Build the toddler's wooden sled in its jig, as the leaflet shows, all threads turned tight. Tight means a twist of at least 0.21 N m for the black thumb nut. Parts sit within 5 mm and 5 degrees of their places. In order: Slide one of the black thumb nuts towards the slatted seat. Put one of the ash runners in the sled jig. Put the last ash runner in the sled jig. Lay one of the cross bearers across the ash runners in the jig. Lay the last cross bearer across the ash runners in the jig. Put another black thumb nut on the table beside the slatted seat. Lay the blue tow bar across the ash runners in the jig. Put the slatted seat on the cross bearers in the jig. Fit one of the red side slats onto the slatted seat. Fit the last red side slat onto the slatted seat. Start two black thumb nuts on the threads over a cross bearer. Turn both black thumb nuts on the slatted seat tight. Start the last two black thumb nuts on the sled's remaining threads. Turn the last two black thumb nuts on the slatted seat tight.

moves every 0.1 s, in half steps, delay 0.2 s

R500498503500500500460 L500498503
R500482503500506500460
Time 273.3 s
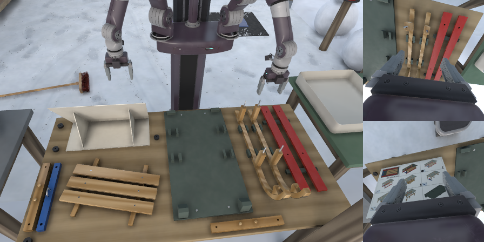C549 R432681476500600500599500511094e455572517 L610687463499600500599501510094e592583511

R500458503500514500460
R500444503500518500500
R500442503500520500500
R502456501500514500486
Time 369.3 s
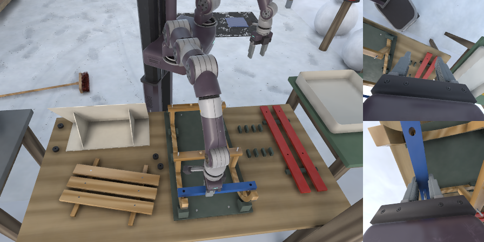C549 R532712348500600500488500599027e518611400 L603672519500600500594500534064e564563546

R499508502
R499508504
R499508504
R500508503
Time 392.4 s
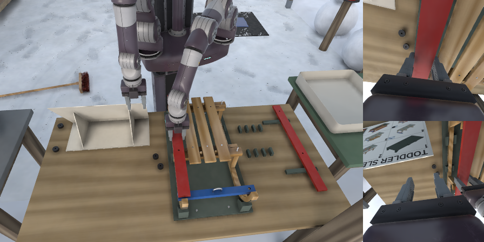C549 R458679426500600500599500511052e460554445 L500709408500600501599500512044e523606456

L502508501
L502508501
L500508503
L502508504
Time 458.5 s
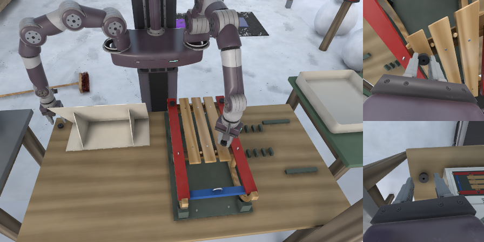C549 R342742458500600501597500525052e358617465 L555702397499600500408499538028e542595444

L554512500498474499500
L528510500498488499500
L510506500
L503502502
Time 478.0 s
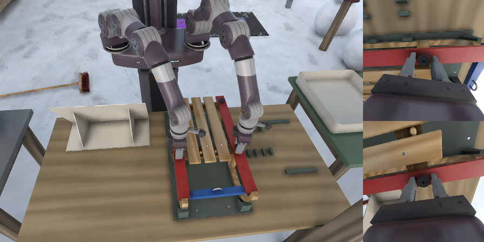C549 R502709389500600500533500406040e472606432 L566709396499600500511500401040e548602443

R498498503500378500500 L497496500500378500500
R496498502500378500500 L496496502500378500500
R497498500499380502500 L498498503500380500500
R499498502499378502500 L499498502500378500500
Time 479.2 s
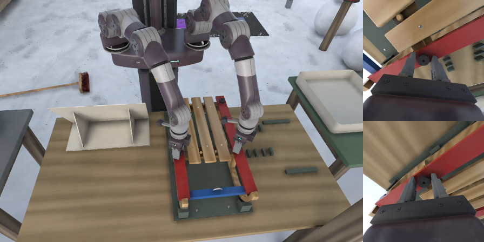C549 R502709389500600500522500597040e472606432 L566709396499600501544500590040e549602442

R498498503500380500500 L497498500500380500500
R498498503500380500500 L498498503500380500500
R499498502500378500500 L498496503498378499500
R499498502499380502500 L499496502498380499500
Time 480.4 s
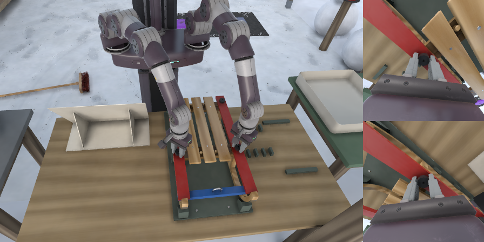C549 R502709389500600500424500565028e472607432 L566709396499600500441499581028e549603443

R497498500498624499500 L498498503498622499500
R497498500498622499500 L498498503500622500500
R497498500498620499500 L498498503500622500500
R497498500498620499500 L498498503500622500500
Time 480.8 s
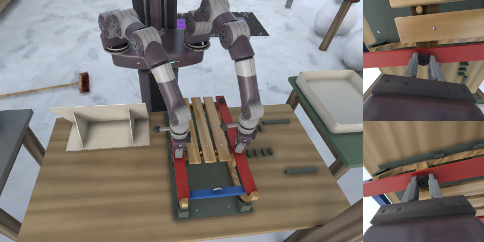C549 R502709389500600500516500599028e472607433 L566709396499600500537500593028e548603442

R497498500498620499500 L498498503500620500500
R497498500498624499500 L498498503500622500500
R497498500498620499500 L499498504500620500500
R497498500498622499500 L499498504500622500500
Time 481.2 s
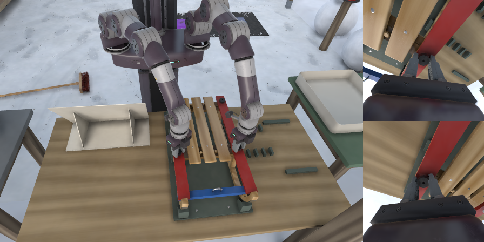C549 R502709389500600500586500550028e472607433 L566709396499600500595501530028e548602442

R496498499498622499500 L499498504500622500500
R496498499498622499500 L499498504500622500500
R496498499498622499500 L499498504500622500500
R496498499498622499500 L499498504500620500500
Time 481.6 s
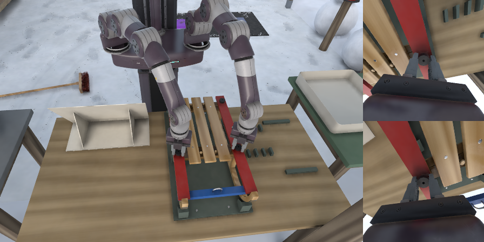C549 R502710389500600500593500464028e472607433 L566709396499600500583501444028e548602442

R496498499498624499500 L500498503500622500500
R494498501498622499500 L500498503500622500500
R494498501498622499500 L500498503498622499500
R494498501498622499500 L500498503498622499500
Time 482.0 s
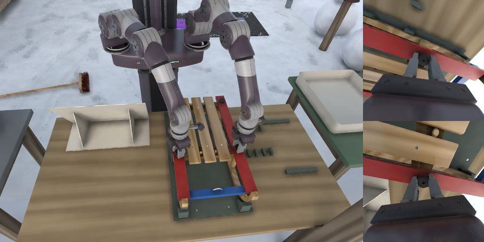C549 R503710389500600500530501404028e472607433 L566709396498600500508501400028e549602442

R494498501499612502500e500500497 L500498503498614499500e499508504
R494498501499572502500 L500498503498572499500
L500498503498526499500
hold
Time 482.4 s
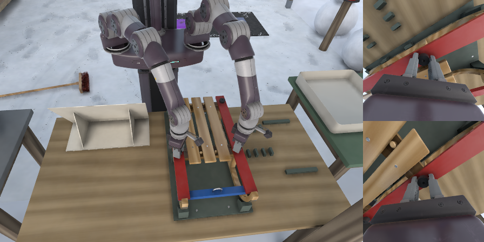C549 R503710389500600500449500414028e472607432 L566709396499600501431500427028e548603443

hold
R498498503500500500500 L498498503500500500500
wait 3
R496498502499450502512 L499498502500448500511
R496498502499400502500 L499498502500398500500
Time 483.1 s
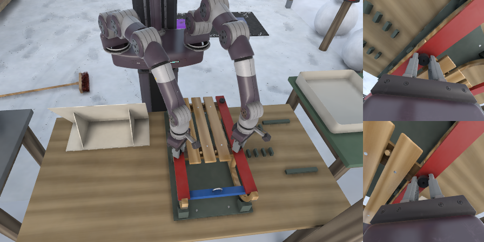C549 R503710389500600500445500417028e472607432 L566709396499600501428500431028e548603443

R496496502500378500500 L499496502498380499500
R497496500500378500500 L499496502500380500500
R497498500500380500500 L499498502500380500500
R499498502500378500500 L499498502500376500500
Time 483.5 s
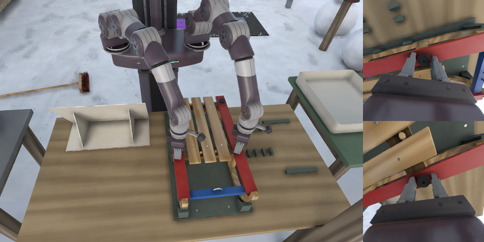C549 R502709389500600500511500401040e472606432 L566709396499600500488500401039e549603443

R498498503500380500500 L497498500500378500500
R498498503500378500500 L497496500500378500500
R496498502499378502500 L498498503500378500500
R497498500499380502500 L499498502500380500500
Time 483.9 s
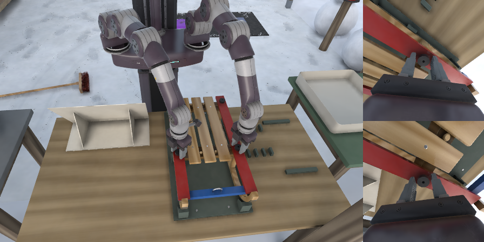C549 R502709389500600500584500446040e472606432 L566709396499600500571501429039e549602443

R499498502500378500500 L499498502502378501500
R499498502502378501500 L499496502502378501500
R498498503500378500500 L498496503500378500500
R498498503500380500500 L498498503500380500500
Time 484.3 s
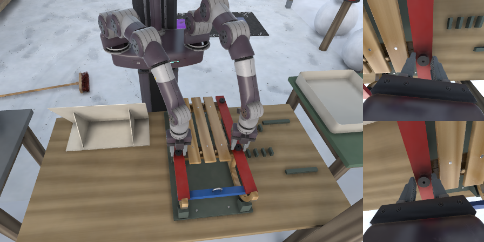C549 R502709389500600500595500533040e472607432 L566709396499600500599501511039e549603442

R496498502499378502500 L496498502500378500500
R499498502499378502500 L497498500500380500500
R499498502500380500500 L499498502500380500500
R499498502500378500500 L499498502500376500500
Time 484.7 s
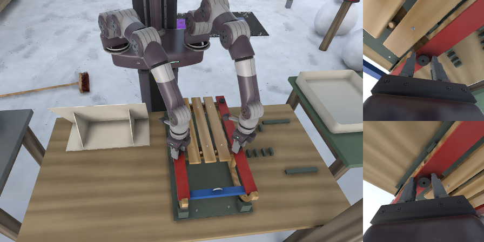C549 R502709389500600500534500594040e472607433 L566709396499600500554500584039e549602442

R496498502500380500500 L498498503500380500500
R498498503499378502500 L498498503500380500500
R498498503499378502500 L498496503500378500500
R499498502500378500500 L498496503500378500500
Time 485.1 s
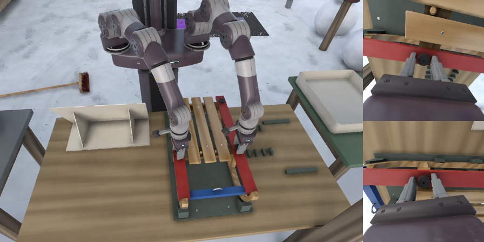C549 R502710389500600500448500585040e472607433 L566709396499600500468499595039e549602442

R497498500500378500500 L497498500500378500500
R496498502500396500480 L497498500500396500481
R498498503500478500500 L499498502500478500500
R496498502500568500500 L499496502500568500500
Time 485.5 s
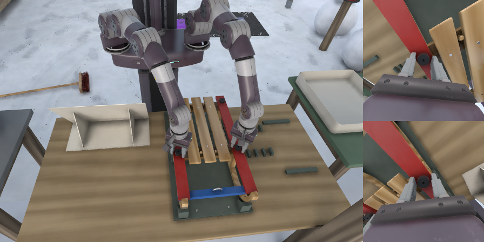C549 R502710389500600500401500513040e472607433 L566709396499600500406499535039e549602442

R496498502500612500500e500504497 L498496503498612499500e498510503
R498498503500622500500 L496498502498622499500
R498498503498622499500 L496498502500622500500
R498498503498622499500 L496498502500620500500
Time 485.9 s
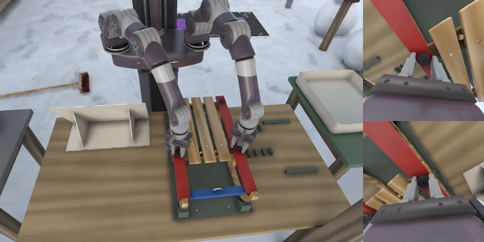C549 R502710389500600500411500547029e472607432 L566709396499600500424499565038e549602442

R498498503498624499500 L496498502500622500500
R499498502500620497500 L496498502500620500500
R499498502500620497500 L498498503500620500500
R497498500498622499500 L498498503500622500500
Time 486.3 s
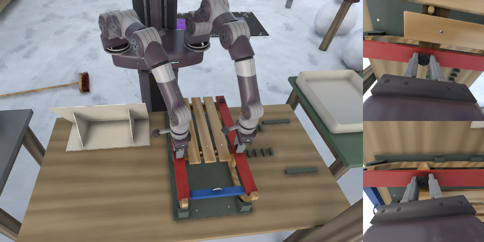C549 R502710389499600500493500600029e472607433 L566709396499600500515500599028e549603443

R497498500498622499500 L496498505500622500500
R497498500498620499500 L496498505500622500500
R497498500498622499500 L496498505500622500500
R497498500498622499500 L498498506500620500500
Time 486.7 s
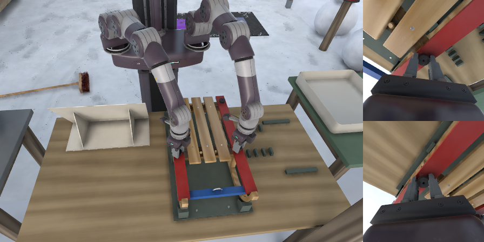C549 R502710389500600500574500568029e472607433 L566709396499600500587501550028e548603442

R496498499498622499500 L498498506500622500500
R496498499498620499500 L499498504500620500500
R496498499498622499500 L499498504500622500500
R496498499498622499500 L499498504500622500500
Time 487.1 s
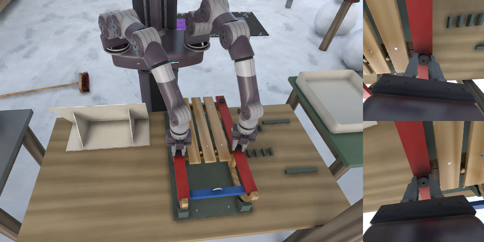C549 R502710389500600500599500485029e472607433 L566710396499600500593501464028e548603442

R496498499498622499500 L501498506501622498500
R496498499498620499500 L502498504500620497500
R494498501498622499500 L502498504498622499500
R494498501498622499500 L500498503498620499500
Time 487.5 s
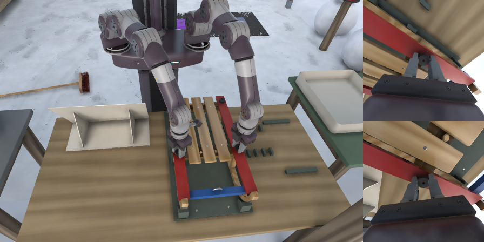C549 R503710389500600500550500413029e472607433 L566710396499600500529501404028e549603442

R494498501500622500500 L500498503498622499500
R494498501500614500500 L500498503498614499500
R494498501499572502500 L502498501498572499500
R493498502499526502500 L502498501498526499500
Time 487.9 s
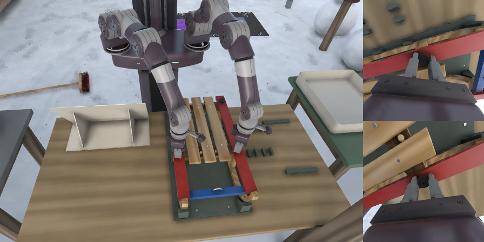C549 R503710389500600500464500407029e472607433 L566710396499600501444500417028e549602442

hold
hold
R498498503500500500500 L499498502500500500500
hold
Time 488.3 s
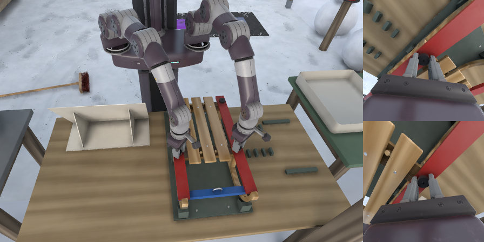C549 R503710389500600500445500417029e472607433 L566710396499600501428500431028e549602442

hold
hold
R499498502500500500500 L499498502500500500500
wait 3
R498498503500492500511 L499498502500492500511
R496498502500450500500 L499498502497450500500
R494498501499404502500 L499498502497404500500
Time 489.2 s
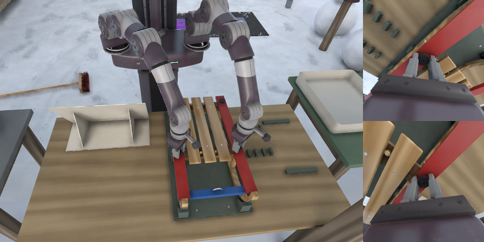C549 R503710389500600500446500416033e472608433 L566710396499600501429500430036e549603442

R496496502499382502500 L499496502500382500500
R496498505500378500500 L499496502500378500500
R496498502500378500500 L499498502500378500500
R496498502500378500500 L498498503500378500500
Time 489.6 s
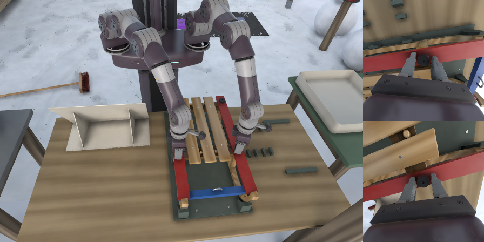C549 R502710389500600499510499401040e472607433 L566710396499600500488500401039e549602442

R499498502502378501500 L498498503500378500500
R499498502502380501500 L496498502500378500500
R498498503500378500500 L497496500502378501500
R496498502500378500500 L499496502502380501500
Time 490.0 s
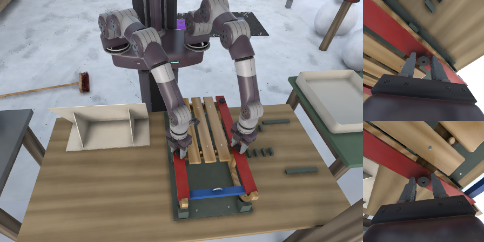C549 R502710389500600500590500456040e472608433 L566710396499600500578500438039e549602442

R496498502499378502500 L499498502500378500500
R499498502500378500500 L498498503500378500500
R499498502500378500500 L498498503500378500500
R499498502500380500500 L498498503500378500500
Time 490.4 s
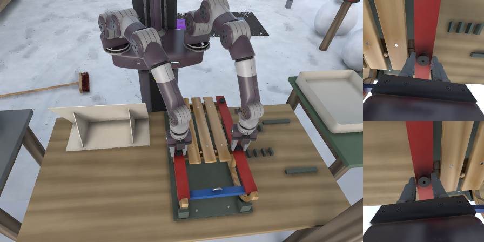C549 R502710389500600500590500543040e472607433 L566710396499600500598501522039e549602442

R498498503500378500500 L496498502500378500500
R498498503499380502500 L497496500500380500500
R497498500499380502500 L499498502500380500500
R499498502500378500500 L499498502500380500500
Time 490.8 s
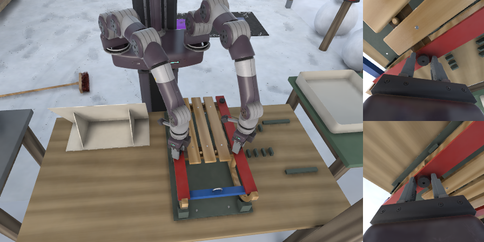C549 R502710389500600500523500597040e472607433 L566710396499600500544500590039e549602442

R499498502500378500500 L498498503500378500500
R498498503500378500500 L498496503500378500500
R496498502500378500500 L499496502500378500500
R496498502500378500500 L499496502500378500500
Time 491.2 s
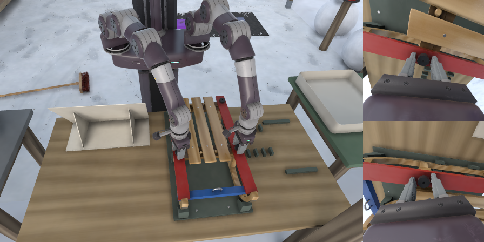C549 R502710389500600500448500585040e472608433 L566710396499600501467499595039e549602442

R499498502499380502500 L497498500500378500500
R499498502499396502481 L497498500498396499481
R498498503500478500500 L499498502498480499500
R498498503500568497500 L498496503500568500500
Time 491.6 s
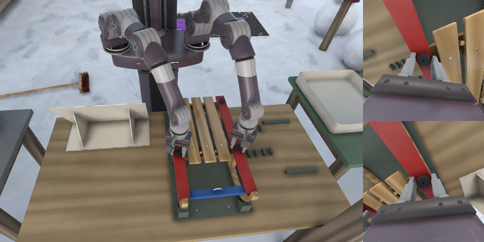C549 R502710389499600500400499505040e472608433 L566710396499600500404499527039e549602442

R496498502498614499500 L499496502500614500500
R496498502500624500500 L498496503500622500500
R496498502500622497493 L498496503500622500500
R496498502498622499500 L498496503500622500500
